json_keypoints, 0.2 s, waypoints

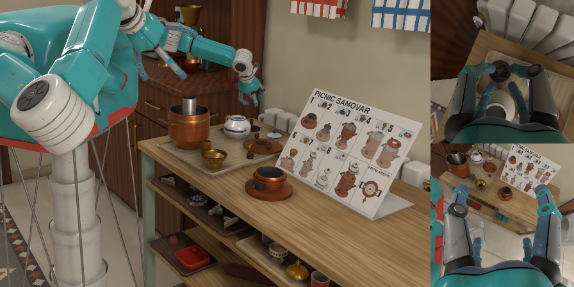R 318 -60 466, 27 73 -62, 68 -60 -41, 126, tips 0 -73 123, 72 0 123, 0 72 123, -72 0 123. L 328 796 136, 12 53 -84, 83 41 38, 36, tips 0 25 123, 25 0 123, 0 -25 123, -25 0 123. Base. Camera 734 -1048 675, -27 89 -36, 95 30 4
{"right": {"points": [285.5, -148.5, 540.6, 268.1, -16.4, 496.2, 368.0, -104.3, 435.8], "thumb": [0.0, -72.6, 123.2], "index": [72.4, 0.0, 123.3], "middle": [0.0, 72.4, 123.3], "ring": [-72.4, 0.0, 123.3]}, "left": {"points": [313.7, 732.3, 236.0, 351.4, 807.9, 146.4, 305.0, 784.8, 124.9], "thumb": [0.0, 25.0, 122.9], "index": [24.6, 0.0, 123.0], "middle": [0.0, -24.6, 123.0], "ring": [-24.6, 0.0, 123.0]}, "base": [0.0, 0.0, 0.000]}

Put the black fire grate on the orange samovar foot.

{"right": {"points": [285.6, -148.7, 540.8, 268.3, -16.5, 496.4, 368.1, -104.5, 436.0]}, "left": {"points": [313.2, 732.7, 208.6, 351.4, 808.6, 119.3, 304.4, 785.3, 97.4], "index": [25.1, 0.0, 122.8], "middle": [0.0, -25.1, 122.8], "ring": [-25.0, 0.0, 122.8]}, "base": [-0.2, 0.0, 0.000]}
